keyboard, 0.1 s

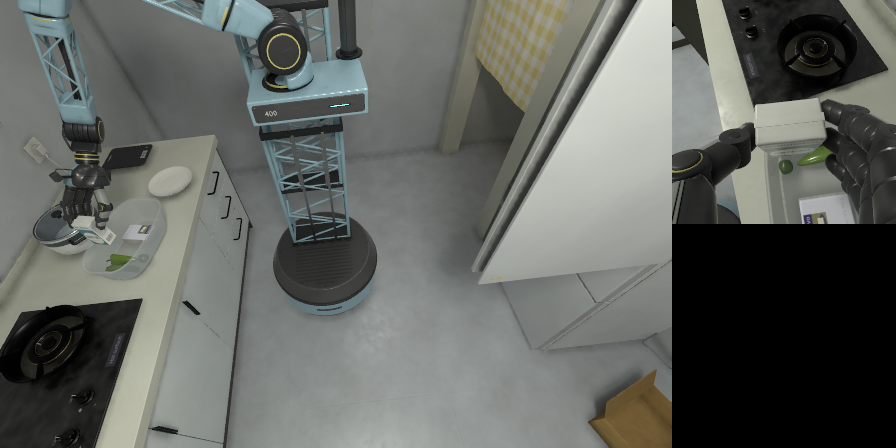R -823 705 623, -12 75 -65, -96 9 28, 58, tips 0 -35 178, 30 42 181, 0 47 181, -30 58 178. Camera 976, -6 78 62, 100 8 0

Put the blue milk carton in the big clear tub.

> a2 w1 x15
